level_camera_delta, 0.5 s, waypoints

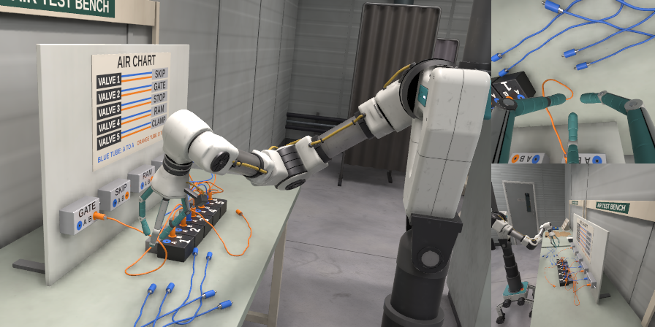R -178 463 1008, -26 92 29, -84 -6 -53, 26, tips 0 -20 200, 17 9 200, -17 10 200. Base. Camera 607, 2 26 97, 100 -7 0

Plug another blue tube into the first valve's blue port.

R493544477487565504501t500500501i500501500m500500500 B500500500
